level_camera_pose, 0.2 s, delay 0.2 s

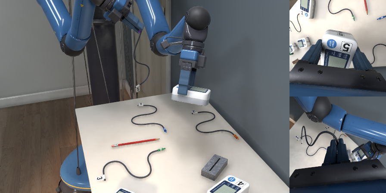R -31 346 1149, 73 68 5, 64 -65 -41, 7. L 113 483 919, -18 90 -39, 30 42 85, 74. Base. Camera 713, -1 48 88, 100 3 0
R492586537573568505564435459007 L528621480482590461530542585074 B500500500

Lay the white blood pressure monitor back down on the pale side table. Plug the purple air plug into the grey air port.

R492586537573568505564435460000 L528620480482590461530543585065
